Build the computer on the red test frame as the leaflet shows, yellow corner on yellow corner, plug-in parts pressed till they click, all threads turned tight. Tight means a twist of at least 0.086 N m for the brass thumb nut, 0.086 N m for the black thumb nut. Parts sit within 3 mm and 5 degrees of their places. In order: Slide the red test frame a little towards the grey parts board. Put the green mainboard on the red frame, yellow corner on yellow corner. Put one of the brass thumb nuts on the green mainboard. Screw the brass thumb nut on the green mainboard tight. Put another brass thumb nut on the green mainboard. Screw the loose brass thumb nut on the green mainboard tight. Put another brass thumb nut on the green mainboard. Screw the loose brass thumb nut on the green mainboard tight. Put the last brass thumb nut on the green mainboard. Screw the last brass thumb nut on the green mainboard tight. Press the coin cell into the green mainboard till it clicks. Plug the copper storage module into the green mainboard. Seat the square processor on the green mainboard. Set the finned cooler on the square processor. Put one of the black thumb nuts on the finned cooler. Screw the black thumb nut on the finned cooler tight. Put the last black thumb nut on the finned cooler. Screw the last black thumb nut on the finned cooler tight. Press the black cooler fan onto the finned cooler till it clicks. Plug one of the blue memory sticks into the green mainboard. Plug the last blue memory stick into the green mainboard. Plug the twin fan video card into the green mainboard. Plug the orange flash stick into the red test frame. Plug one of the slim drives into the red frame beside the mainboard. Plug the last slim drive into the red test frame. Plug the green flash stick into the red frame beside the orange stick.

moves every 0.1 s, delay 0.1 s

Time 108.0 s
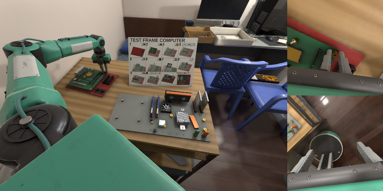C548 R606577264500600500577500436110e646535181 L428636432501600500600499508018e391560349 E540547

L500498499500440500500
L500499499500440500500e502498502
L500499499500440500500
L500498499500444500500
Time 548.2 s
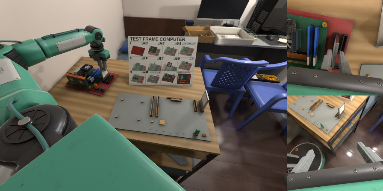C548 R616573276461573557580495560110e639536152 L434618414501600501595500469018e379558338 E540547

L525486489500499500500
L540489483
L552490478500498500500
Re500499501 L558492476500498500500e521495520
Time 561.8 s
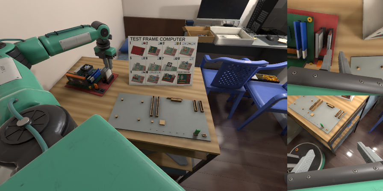C548 R616573276461573557580495560110e639535152 L449611405500600500592500460018e381558340 E540547

L549497459500516500500
L552498456500517500500
L552498456500517500500
L552500456499517500500e523499521
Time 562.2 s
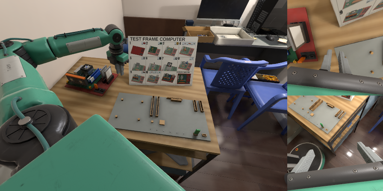C547 R616573276461573557580495560110e638535152 L467611391500600500582501442018e384558344 E540547

L552501457499517500500e529499524
L552501457499517500500e533500525
L552501457500518499500e538501526
L552501456500518499500e543499526
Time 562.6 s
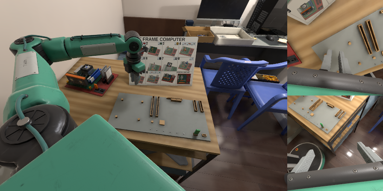C548 R616574276461573557580495560110e638535152 L489612373499600500565501424018e396558353 E540547

L551502457500517500500e548500525
L552502457499517500500e554501525
L552503456499517499500e558502522
L551503457500517499500e561501519
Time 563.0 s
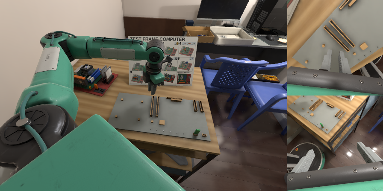C547 R616574276461573557580495560110e638535152 L510613355499600500544500410018e415558363 E540547

L551504457500517500500
L551504457500517500500
L551505457499517499500
L551506457499517499500e569503501
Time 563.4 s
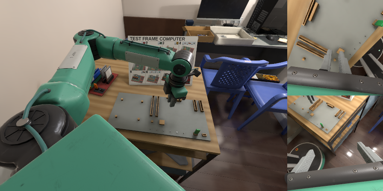C547 R616573276461572557580495560110e638535152 L535614335499600500517500401018e449559370 E540547

L551507457500517499500
L548507460500517499500
L543507463500515499500
L533508472500511500500
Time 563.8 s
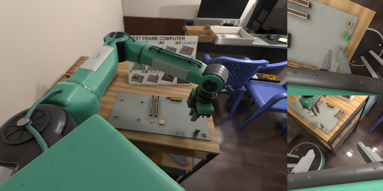C547 R616573276461572557580495560110e638535152 L553617320499600500496500400018e470560369 E540547

L522508481500507500500
L510505492500504499500
hold
L498499500
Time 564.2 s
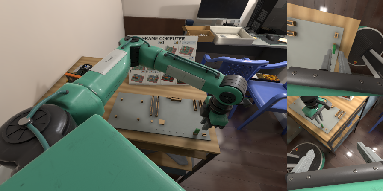C547 R616573276461572557580495560110e638535152 L561620313499600500486500401018e484562365 E540547

hold
hold
hold
L498500501
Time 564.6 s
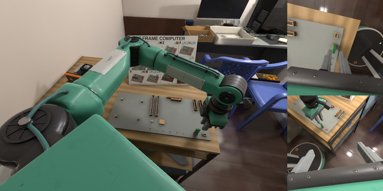C547 R616573276461572557580495560110e638535152 L561620313499600500486500401018e484562365 E540547

hold
hold
L498499500
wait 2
L494509501
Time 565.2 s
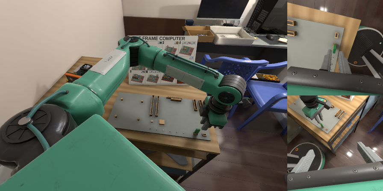C547 R616573276461572557580495560110e638535152 L561620314499600500486500401018e484562365 E540547

L491519502500499499500
L492524501e492511502
L496522500
L499517500
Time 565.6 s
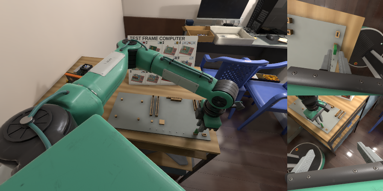C547 R616573276461572557580495560110e638535152 L559626314500600500487500401018e481566366 E540547

L499513499
L499507500
L498504500
L499501500
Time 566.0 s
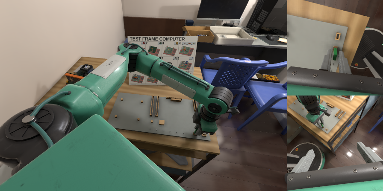C547 R616573276461572557580495560110e638535152 L559633314500600500487500401018e481569365 E540547

hold
hold
hold
L498500500500500500482
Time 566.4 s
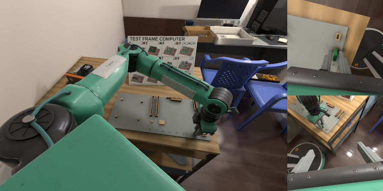C547 R616573276461572557580495560110e638535152 L559633314500600500487500401018e481569365 E540547

hold
hold
hold
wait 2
L499492500
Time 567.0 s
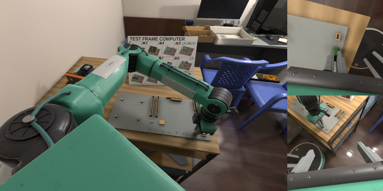C547 R616573276461572557580495560110e638535152 L559634314500600500487500401007e481569365 E540547

L497485501
L488484506
L476488512
L463490521500501500500
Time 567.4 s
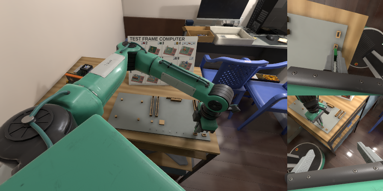C547 R616573276461572557580495560110e637535152 L556629316500600500487500401007e476567367 E540547

L453491526499502500500e446492510
L447492530499503500500e436492508
L444493531e431491504
L443495531500502501500
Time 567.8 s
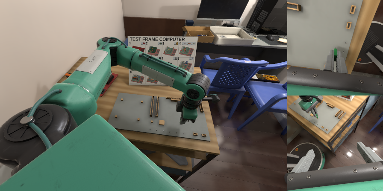C547 R616574276461572557580495560110e638535152 L540626325501600500485500401007e458565370 E540547

L444495531501502501500
L444495531501503501500
L443495531500503500500
L443496531500502500500
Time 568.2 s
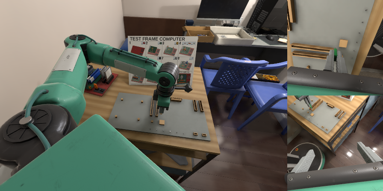C547 R616573276461572557580495560110e638535152 L516624338500600500481500402007e428562367 E540547

L444497531500502500500e438492473
L445497531500502501500
L445496531500502501500
L444497531501502500500
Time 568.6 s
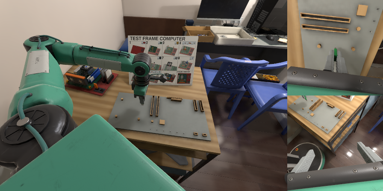C547 R616573276461572557580495560110e638535152 L493622352501600500478500402007e400559356 E540547

L444498531501502500500
L444498532500502500500
L444498532500503501500
L444499531
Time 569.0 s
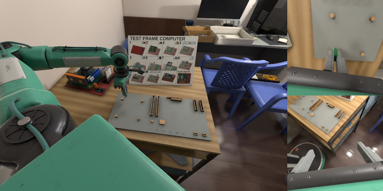C547 R616573276461572557580495560110e638535152 L470621365501600500475500403007e380558340 E540547

L445500530501502500500
L446501530501502500500
L448502529501502500500
L456503524500502501500
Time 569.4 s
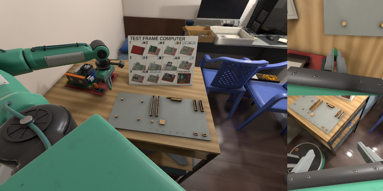C547 R616573276461572557580495560110e638535152 L447621378501600500472500404007e369557326 E540547

L467505518500502501500
L482509510
L492511503
L498507500
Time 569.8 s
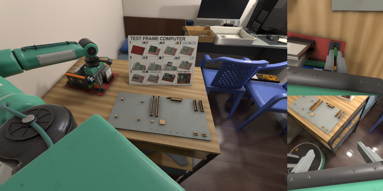C547 R616573276461572557580495560110e639535152 L433624386501600500469500405007e367556322 E540547

L500502499
hold
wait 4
L501498498
hold
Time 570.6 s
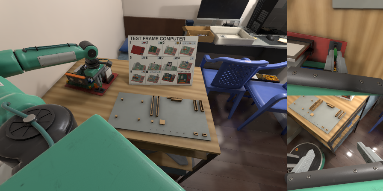C547 R616573276461572557580495560110e639535152 L432626387500600500469500405007e367556322 E540547

hold
hold
L499500499
L499502499
L499504499
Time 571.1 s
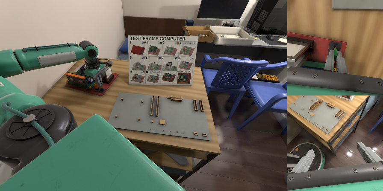C547 R616573276461572557580495560110e639535152 L433626386500600500469500405007e367556322 E540547

L500504499
L500504499
L500504500
L500504499
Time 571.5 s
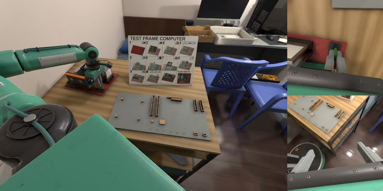C547 R616573276461572557580495560110e639535152 L432629386500600500469500405007e367556322 E540547

L500504499
L499505499501500500500
hold
hold
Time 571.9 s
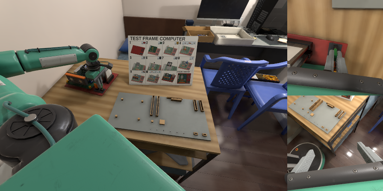C547 R616573276461572557580495560110e638535152 L433630387501600500469501405007e367556322 E540547

hold
L499504499
L499507499
L499509499
L499510499
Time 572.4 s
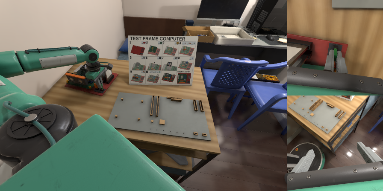C547 R616573276461572557580495560110e638535153 L432631387501600501469501405007e367556323 E540547

L499511499
L499507499
L499504499
L499501499
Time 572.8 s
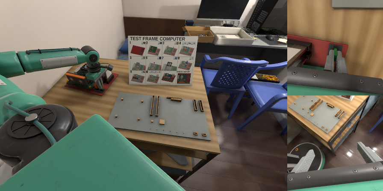C547 R616573276461572557580495560110e638535153 L432632387501600501469501405007e367556323 E540547

L499498499
L499495499
hold
hold
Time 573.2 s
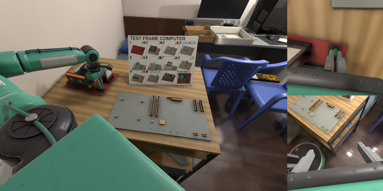C548 R616573276461573557580495560110e639535152 L433631386501600500469501405007e367556322 E540547

L499497499500500500510
L499498499500500500509
hold
hold
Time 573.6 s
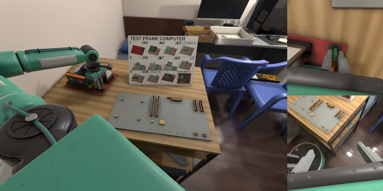C547 R616573276461572557580495560110e638535152 L432631386501600500469501405016e367556322 E540547

hold
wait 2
Re501500501 L500489499e499504499
L499477499
L495462496
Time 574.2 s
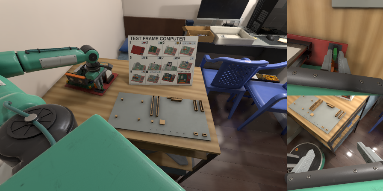C548 R616573276461573557580495560110e639535152 L432630386501600500469500405016e367556322 E540547

L488453490
L477450481e485502473
L466454473e482504462
L459461468e480503455
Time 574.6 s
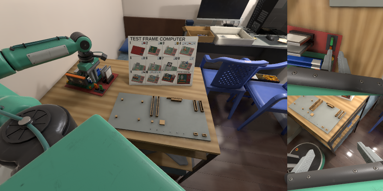C548 R616573276461572557580495560110e639536152 L427613383501600501469501405016e363557314 E540547

L455466465e483503452
L455473465e485504450
L458479468e488498453
L466487474e493489460
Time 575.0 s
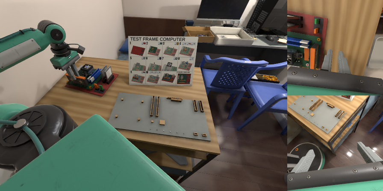C547 R616574276461572557580495560110e639536153 L407598368501600501469501405016e354559289 E540547

L476493481e496488472
L488497490
hold
L499500499
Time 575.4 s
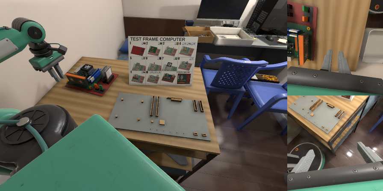C547 R616573276461572557580495560110e639536153 L399595362501600501469501405016e353556281 E540547

hold
hold
hold
hold
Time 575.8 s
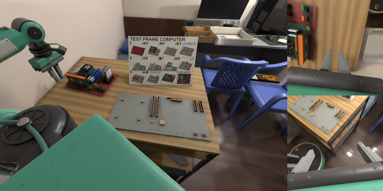C547 R616574276461573557580495560110e639536153 L399596361501600500469501405016e353556281 E540547

hold
hold
hold
hold
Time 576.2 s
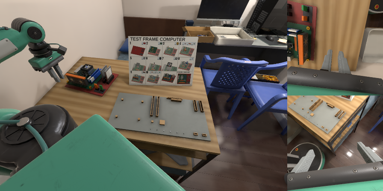C547 R616574276461572557580495560110e639536153 L399596361501600500469501405016e353556281 E540547

hold
hold
hold
hold
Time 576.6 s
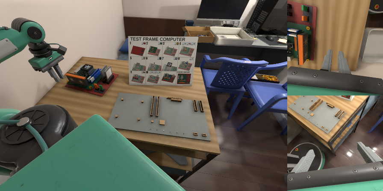C547 R616574276461572557580495560110e639536153 L399596361501600500469501405016e353556281 E540547

done
